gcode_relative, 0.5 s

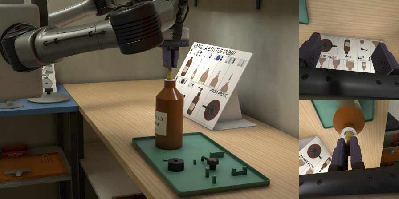R 444 -267 260, 0 0 -100, -100 2 0, 9. L 449 -1 306, 0 0 -100, 0 100 0, 94. Base. Camera -35 -1460 443, 32 92 -22, 94 -33 1

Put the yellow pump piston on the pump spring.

T1 G91 G1 X0.0 Y0.0 Z-11.8 A0.0 B0.0 C0.0 S6.1
